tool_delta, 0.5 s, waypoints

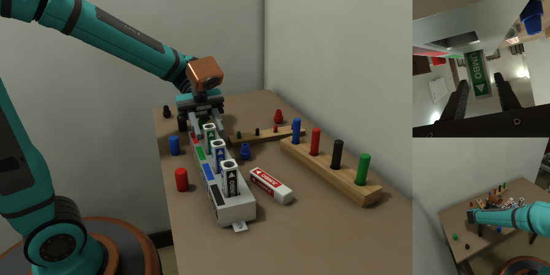R -21 309 570, 21 30 -93, 98 0 22, 41. Camera 402, -4 49 87, 100 9 0

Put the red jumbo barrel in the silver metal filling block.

R457506485497509499505
